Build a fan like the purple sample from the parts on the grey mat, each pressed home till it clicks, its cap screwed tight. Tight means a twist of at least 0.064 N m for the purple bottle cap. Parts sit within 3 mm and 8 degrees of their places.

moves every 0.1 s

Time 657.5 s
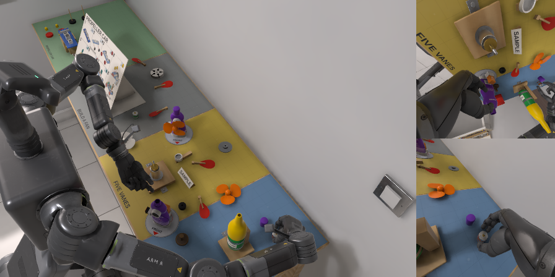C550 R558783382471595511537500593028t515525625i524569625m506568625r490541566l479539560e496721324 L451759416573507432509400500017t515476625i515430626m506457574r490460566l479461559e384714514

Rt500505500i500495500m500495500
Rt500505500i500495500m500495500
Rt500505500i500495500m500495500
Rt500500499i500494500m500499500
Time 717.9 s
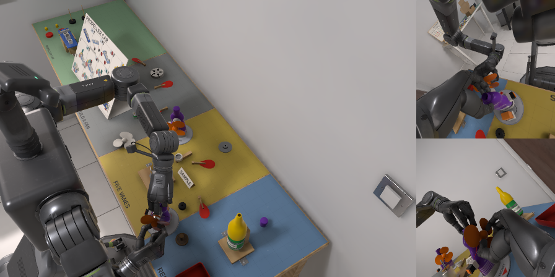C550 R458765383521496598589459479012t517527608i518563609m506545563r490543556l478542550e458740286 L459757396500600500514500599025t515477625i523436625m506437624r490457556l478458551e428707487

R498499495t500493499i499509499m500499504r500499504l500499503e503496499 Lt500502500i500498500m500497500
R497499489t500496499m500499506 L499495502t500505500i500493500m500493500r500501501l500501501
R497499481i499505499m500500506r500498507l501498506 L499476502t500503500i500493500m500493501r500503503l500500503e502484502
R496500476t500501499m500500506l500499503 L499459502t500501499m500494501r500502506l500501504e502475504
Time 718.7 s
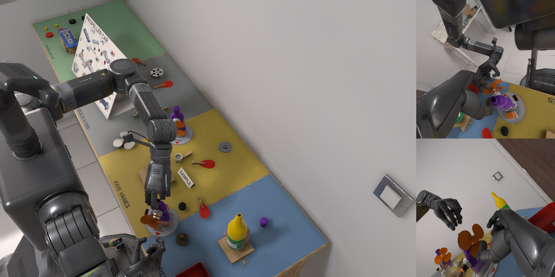C550 R455765372521496598589459480020t517522606i517572608m506544574r490541565l479539558e458734282 L459745397500600500514500599037t515480625i523427625m506428625r490460562l478461558e428700489

Rl500500501 Lr500500502
R500499501 Lr500500502
Lr500500502
Ll500500501
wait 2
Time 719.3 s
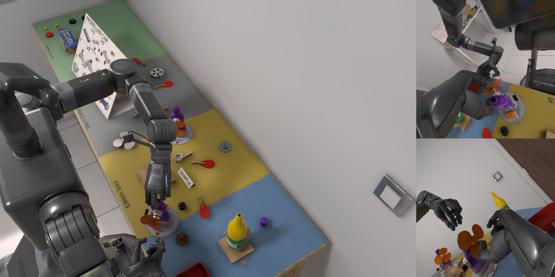C550 R455765372521496598589459479020t517522606i517572608m506544574r490541566l479539559e458733282 L459745397500600500514500599037t515480625i523427625m506428625r490460566l478461560e428700488

L501495509500495500500
L503489519500490500500m500499500
L505482533500482501500
L505478542500477501500
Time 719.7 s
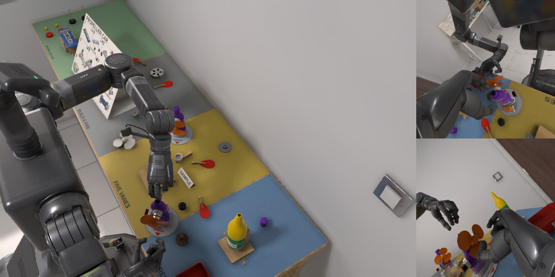C550 R455765372521496598589459479020t517522606i517572608m506544574r490541566l479539559e458733282 L460741405499600500498500600038t515480625i523427625m506427625r490460566l478461560e424698493

L503477547500473501500
L501479547499473500500
L499482547499473500500e458483529
L498486546500473500500
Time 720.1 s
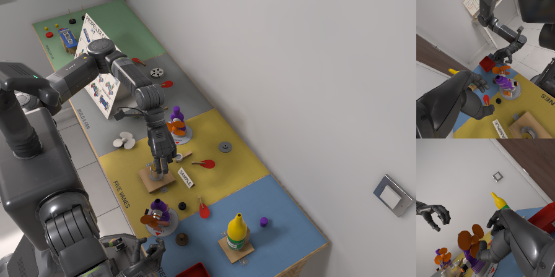C550 R455765372521496598589459480020t517522606i517572608m506544574r490541566l479539559e458733282 L461733423499600499463501593038t515480625i523427625m506427625r490460566l478461560e409692506

L497490547500473500500
L496494546501474500500
L496497540501478500500
L497499530502484500500
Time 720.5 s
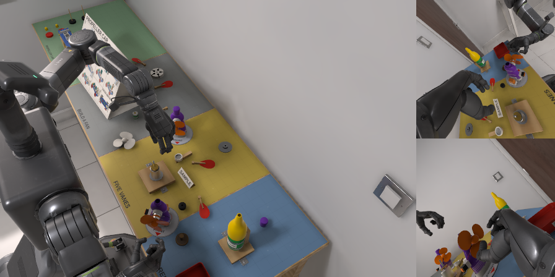C550 R455765372521496598589459480020t517522606i517572608m506544574r490541566l479539559e458733282 L459731438500600499436501576038t515480625i523427625m506427625r490460566l478461560e393689514

L499500518501491500500
hold
hold
hold
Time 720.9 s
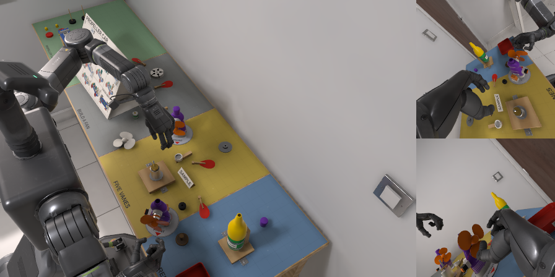C550 R455765372521496598589459479020t517522606i517572608m506544574r490541566l479539559e458733282 L459731441500600500431500573038t515480625i523427625m506427625r490460566l478461560e390689516

hold
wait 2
B500501495
B498503486
L500500501 B497506475
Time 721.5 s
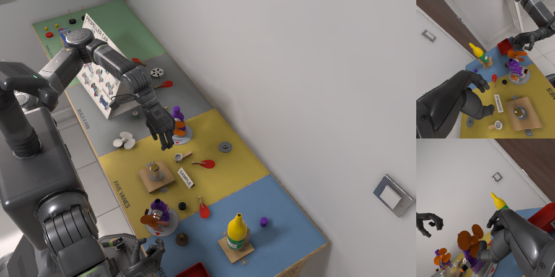C550 R455765371522496597589459478020t517522606i517572608m506544574r490541566l479539559e456733281 L460731440500600500433500574038t515480625i523427625m506427625r490460566l478461560e391689516

B496508465
B495510456
B494512446
B493514439
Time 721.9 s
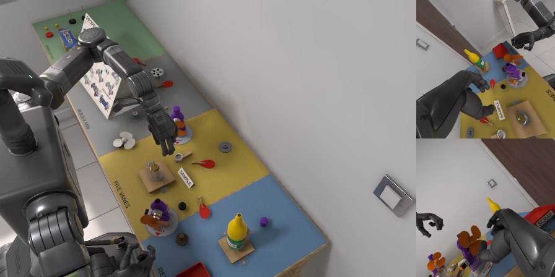C550 R449765366534496594585459468020t517522606i517572608m506544574r490541566l479539559e439733276 L462731434500600500442500582038t515480625i523427625m506427625r490460566l478461560e403689517

B493516431
B492518426
B492519421
B492519418
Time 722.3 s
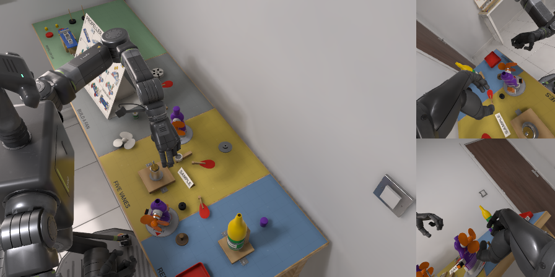C550 R437765359552496585577459451020t517522606i517572608m506544574r490541566l479539559e409733273 L464731423500600500460500592038t515480625i523427625m506427625r490460566l478461560e423689516

B492519415
B491520414
B491520416
B492519418
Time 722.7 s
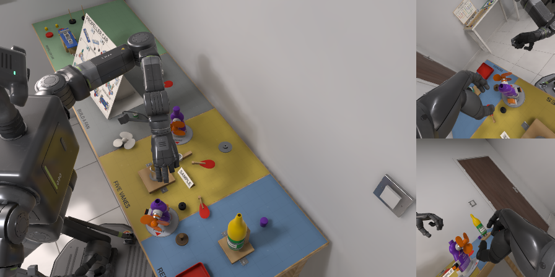C550 R421765354572496570563459433020t517522606i517572608m506544574r490541566l479539559e374733277 L463731409500600500484500599038t515480625i523427625m506427625r490460566l478461560e447689509

B492518420
B492517424
B492516430
B494514438
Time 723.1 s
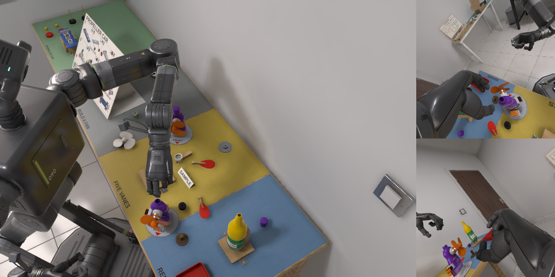C550 R407765352585496553547459422020t517522606i517572608m506544574r490541566l479539559e344733287 L460731398500600500505500600038t515480625i523427625m506427625r490460566l478461560e465689499

B494513445
B495511454
B496508464
B497506473
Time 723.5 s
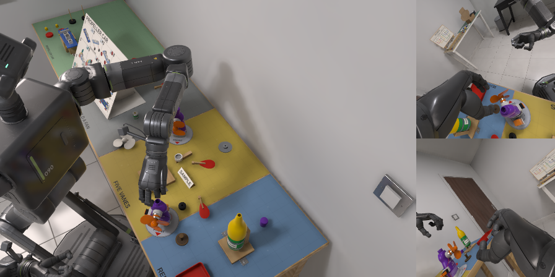C550 R398765353591496540535459416020t517522606i517572608m506544574r490541566l479539559e327733298 L457731391500600500519500598038t515480625i523427625m506427625r490460566l478461560e476689490

B498504484
hold
hold
hold
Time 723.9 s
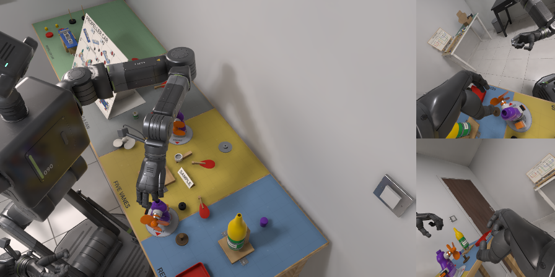C550 R396765354593496538533459415020t517522606i517572608m506544574r490541566l479539559e323733300 L456731389500600500522500598038t515480625i523427625m506427625r490460566l478461560e478689488

hold
hold
L496495509500496500500
L495491519500491500500
